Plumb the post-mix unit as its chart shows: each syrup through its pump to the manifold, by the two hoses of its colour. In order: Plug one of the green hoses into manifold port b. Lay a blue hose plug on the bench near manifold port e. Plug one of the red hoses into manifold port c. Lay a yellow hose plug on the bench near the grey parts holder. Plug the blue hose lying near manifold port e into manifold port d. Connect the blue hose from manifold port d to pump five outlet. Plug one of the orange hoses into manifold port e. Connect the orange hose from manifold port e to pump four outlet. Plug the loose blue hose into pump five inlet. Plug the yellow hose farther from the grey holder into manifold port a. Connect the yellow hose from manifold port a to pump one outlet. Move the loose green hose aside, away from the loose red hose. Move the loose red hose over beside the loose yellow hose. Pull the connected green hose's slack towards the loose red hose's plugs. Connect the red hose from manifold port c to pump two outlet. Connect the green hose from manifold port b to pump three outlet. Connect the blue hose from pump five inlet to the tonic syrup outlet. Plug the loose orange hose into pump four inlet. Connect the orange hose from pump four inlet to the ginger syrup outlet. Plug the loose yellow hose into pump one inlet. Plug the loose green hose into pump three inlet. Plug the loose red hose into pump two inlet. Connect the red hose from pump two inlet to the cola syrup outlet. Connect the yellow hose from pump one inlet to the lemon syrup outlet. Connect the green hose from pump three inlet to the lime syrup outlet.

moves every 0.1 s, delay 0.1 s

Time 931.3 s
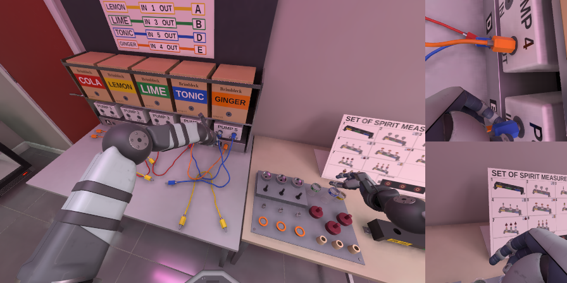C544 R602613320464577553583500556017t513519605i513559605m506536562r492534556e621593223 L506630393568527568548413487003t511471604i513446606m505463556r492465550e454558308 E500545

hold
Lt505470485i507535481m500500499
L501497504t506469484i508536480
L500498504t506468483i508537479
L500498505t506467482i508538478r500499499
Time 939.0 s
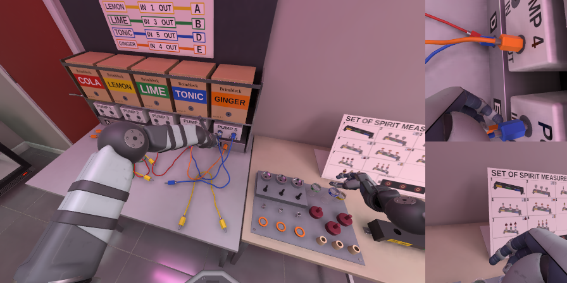C544 R602613320464577553583500556017t513519605i513559605m506536562r492534556e621594222 L506631390567526569548413486016t513480604i513441605m506463561r492467556e452557308 E500545

L496500492i500501500m500500501
L497500493
L498500495
hold
hold
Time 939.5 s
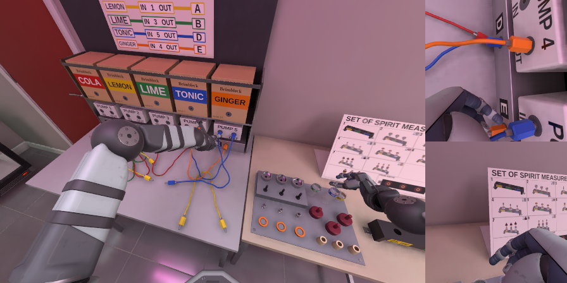C544 R602613320464577553583500556017t513519605i513559605m506536562r492534556e621594222 L505631387567526569548413486016t513481604i513441605m506463562r492466556e450555307 E500545

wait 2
Lt500499500i500502500
Lt500496500i500505500
Lt500496500
Lt500496500i500505500
Lt500496500i501505500
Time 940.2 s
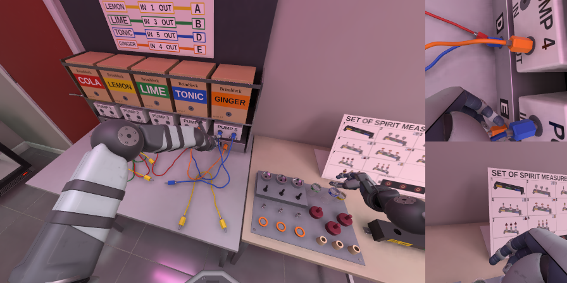C544 R602613320464577553583500556017t513519605i513559605m506536562r492534556e621594222 L504631387567526569548413486010t513477604i513445605m506463562r492466556e450555307 E500545

Li501505500
Lt500497500i501505500
Lt500496500i500505500
Li500505500
Lt499496500i500505500
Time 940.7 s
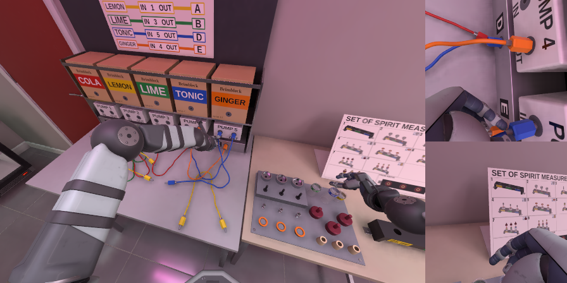C544 R602613320464577553583500556017t513519605i513559605m506536562r492534556e621594222 L504631387567526569548413486002t513472604i514452606m506463562r492466556e450555307 E500545

Lt499500500
Lt502482493i504519491m500500499r500500499
Lt505463479i508537475m500500497r500500497
Lt508454466i512543460
Lt508455467i512543461m500500497
